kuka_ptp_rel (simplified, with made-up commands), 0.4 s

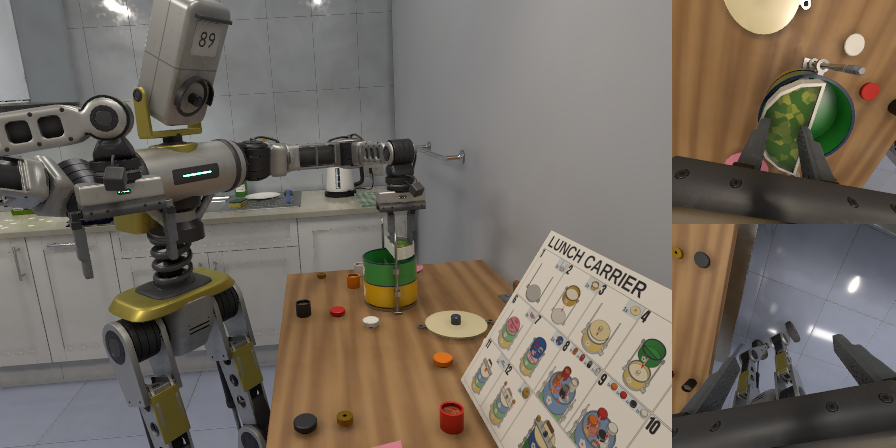R joints 145 71 -123 128 -65 96 -110, 310 -280 277, 0 0 -100, -29 -96 0, 110. L joints 83 71 -80 107 89 -94 -12, 411 348 162, 0 0 -100, -73 -68 0, 33. Torso joints 457. Base. Camera 976 -631 481, -60 77 -24, 80 60 -6

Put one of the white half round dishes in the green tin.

L: PTP_REL {A1 -0.88, A2 0.14, A3 -0.35, A4 0.03, A5 -0.59, A6 1.07, A7 -0.13}
L: GRIP(41.5)
